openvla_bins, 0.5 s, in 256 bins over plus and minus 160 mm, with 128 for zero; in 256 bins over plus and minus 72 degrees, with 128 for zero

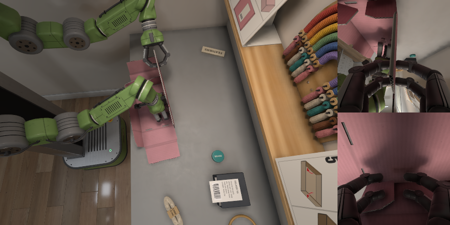R -27 -11 824, 28 28 92, -20 -92 34, 36, tips 18 -26 130, 18 26 131, -18 26 131, -18 -25 130. L -44 -193 728, 20 92 33, 98 -21 -2, 0, tips 19 9 130, 18 -5 130, -18 -5 130, -18 9 130. Base. Camera 799, -2 -35 -94

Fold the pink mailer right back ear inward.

82 142 79 121 116 98 55 128 128 128 128 126 128 128 126 128 128 129 128 128 128 128 128 128 128 0 128 128 128 128 128 128 129 128 127 128 128 128 128 128 128
